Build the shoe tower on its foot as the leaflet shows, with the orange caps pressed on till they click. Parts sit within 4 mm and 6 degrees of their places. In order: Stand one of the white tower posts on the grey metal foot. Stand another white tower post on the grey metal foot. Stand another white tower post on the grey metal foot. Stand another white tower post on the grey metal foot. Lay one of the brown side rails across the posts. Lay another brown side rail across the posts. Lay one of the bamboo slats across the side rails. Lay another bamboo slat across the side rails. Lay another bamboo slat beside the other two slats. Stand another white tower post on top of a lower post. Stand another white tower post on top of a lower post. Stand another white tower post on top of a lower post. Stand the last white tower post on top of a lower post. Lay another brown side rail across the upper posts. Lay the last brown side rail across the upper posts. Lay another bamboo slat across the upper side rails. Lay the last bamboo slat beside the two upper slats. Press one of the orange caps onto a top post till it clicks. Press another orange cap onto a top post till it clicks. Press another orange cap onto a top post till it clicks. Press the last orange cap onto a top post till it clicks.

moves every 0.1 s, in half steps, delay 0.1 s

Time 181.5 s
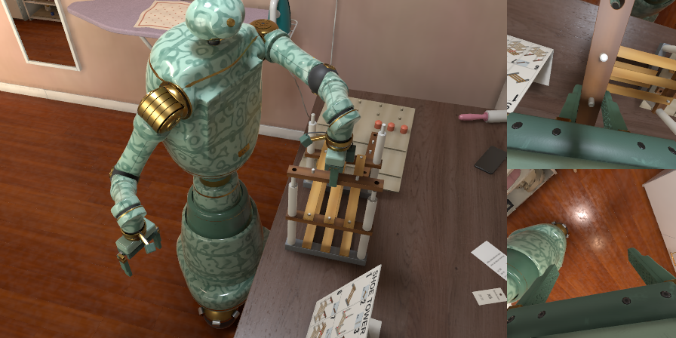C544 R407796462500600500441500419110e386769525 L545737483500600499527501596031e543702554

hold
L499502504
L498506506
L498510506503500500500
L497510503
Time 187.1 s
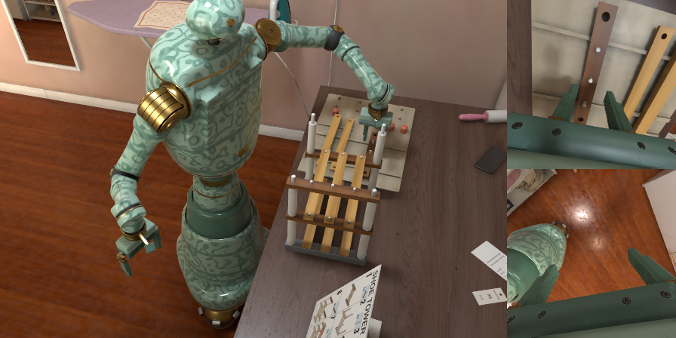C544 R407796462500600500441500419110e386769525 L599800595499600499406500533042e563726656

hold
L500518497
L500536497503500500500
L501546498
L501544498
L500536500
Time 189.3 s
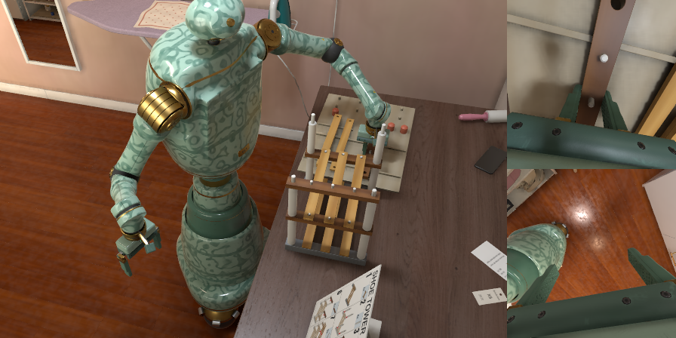C544 R407796462500600500441500419110e386769525 L599819595499600500406499533031e562735650

L494418492500508500500
L489398485500516500500
L481384479502524501500
L477380472500528503500
L474378469500532503500
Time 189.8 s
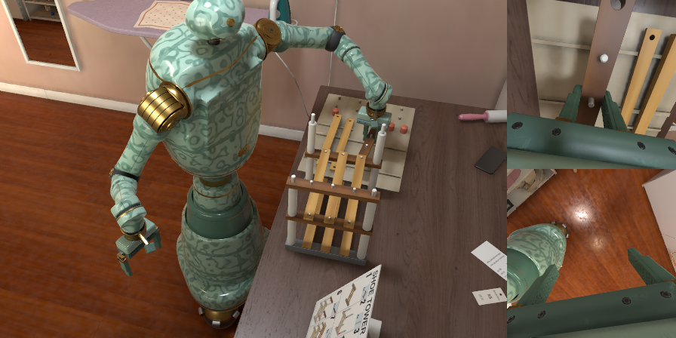C544 R407796462500600500441500419110e386769525 L596797592500600500410500543031e564726655

L471380467502536501500
L464384456500546500500
L458388448499554502500
L453392444502556501500
L455392442502558501500
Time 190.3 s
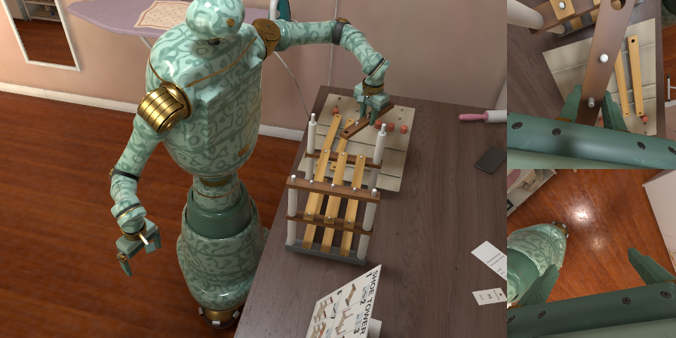C544 R407796462500600500441500419110e386769525 L586762580500600499437500578031e568717651

L455392442500560500500
L452398442499560502500
L450420441499560502500
L452446440500560500500
L453474444500558500500e511478438
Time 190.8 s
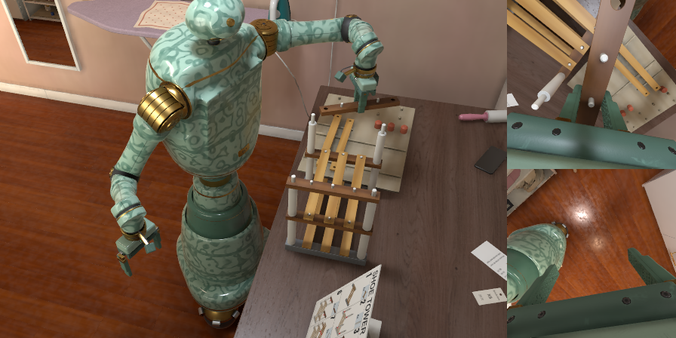C544 R407796462500600500441499419110e386769525 L573738564500600499488500599031e575706635

L458492450500552500500
L469504462500540500500
L478508473499526502500e501500474
L489506488499512502500e501496493
Le500496500
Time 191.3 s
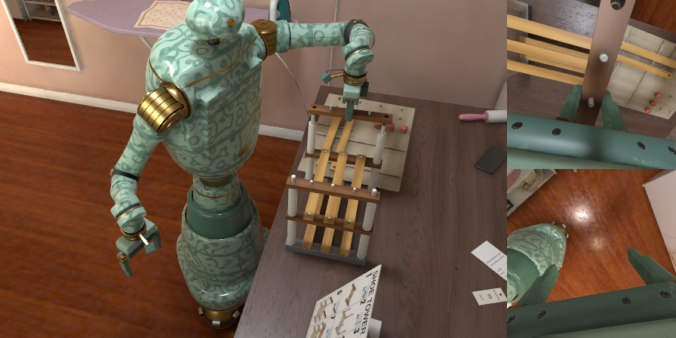C544 R407796462500600500441500419110e386769525 L565737553499600500526500597031e577703622

hold
L500498500
hold
L499502502498502499500
L497506503500502497500
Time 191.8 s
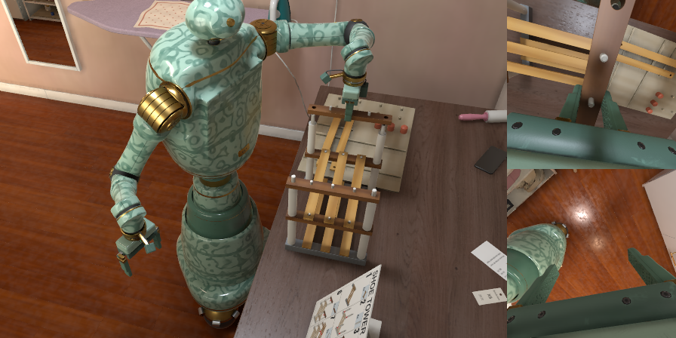C544 R407796462500600500441500419110e386769525 L565737553499600500526501597031e577703622

L497508503
L497508503
L499508502
L499510502
L500510500
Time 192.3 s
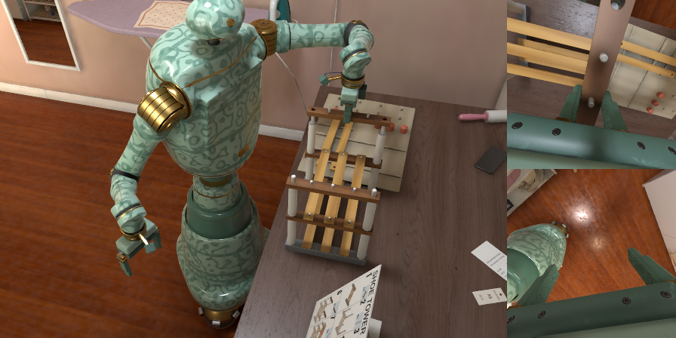C544 R407796462500600500441500419110e386769525 L564740554500600500527500596031e577704623

L500508500
L500508500
L499510502
L499510502
L500510500
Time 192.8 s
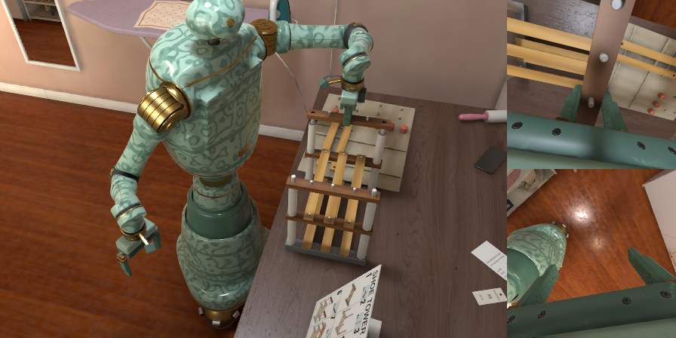C544 R407796462500600500441500419110e386769525 L564742554500600500527500596031e577707623

L500508500
L497508500
L499510502
L500510500
L500508500
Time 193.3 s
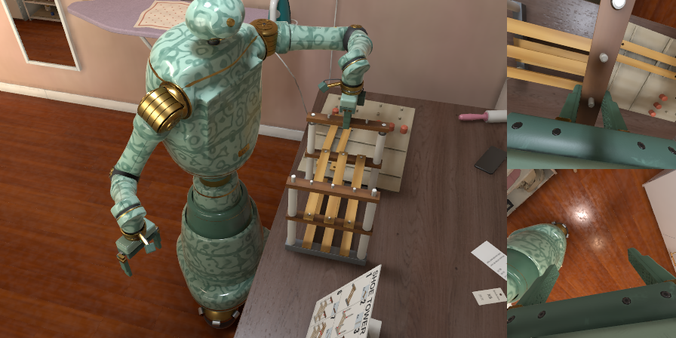C544 R407796462500600500441500419110e386769525 L564745554500600500527500596031e577709623

L500508500
L499510502
L499510502
L500508500
L500508500
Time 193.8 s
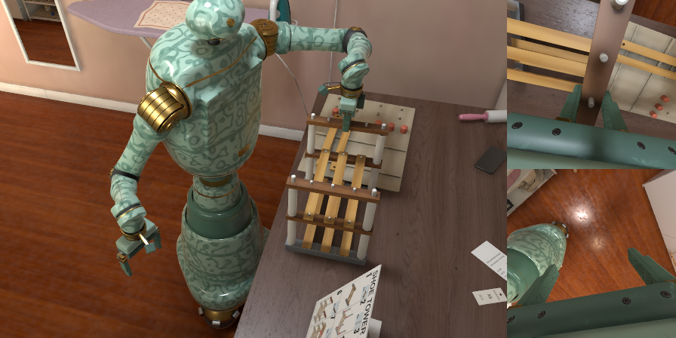C544 R407796462500600500441500419110e386769525 L564749554500600500527500596031e576711624

hold
hold
hold
L500500500500500500513
hold
hold
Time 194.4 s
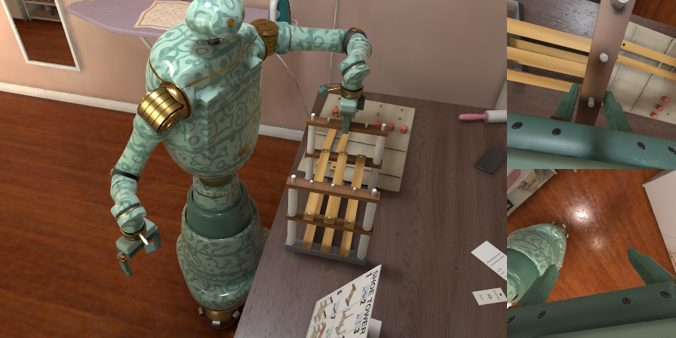C544 R407796462500600500441500419110e386769525 L564749554499600500527500596044e576712624

hold
L499486502
L499464502
L498448514500490500500
L498444538500474500500
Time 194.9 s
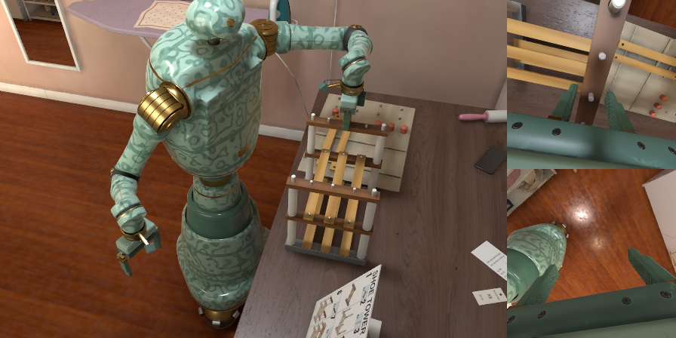C544 R407796462500600500441500419110e386769525 L564744554500600500526500597044e577709624

L499466565500458500500
L499504584500446500500
L499544589500442500500
L498574588502442501500
L498590585500442503500
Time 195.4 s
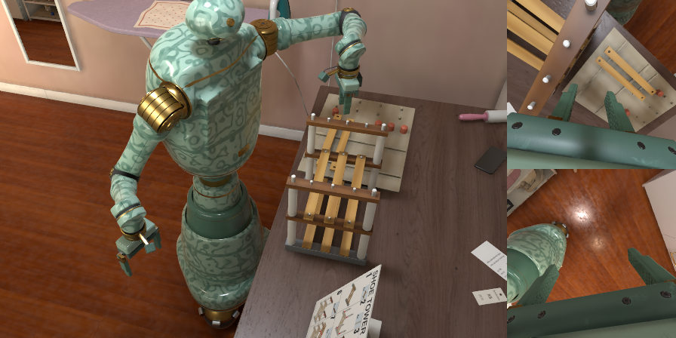C544 R407796462500600500441500419110e386769525 L564745574500600499482501598044e573703642

L498594585500442500500
L499594587500444500500
L498592585502446501500
L498592585502446501500
L499594584500444500500
